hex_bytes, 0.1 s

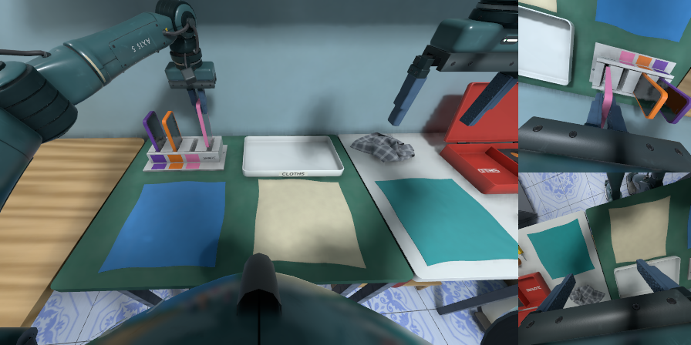R 281 152 279, 0 100 0, -100 0 0, 110. L -169 259 523, 0 99 13, -100 0 -3, 10. Base. Head 0 45. Camera 440, 0 71 71, 100 0 0

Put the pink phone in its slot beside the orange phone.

8008008008008008000007FD8B67E0800800800FFA800800800800800
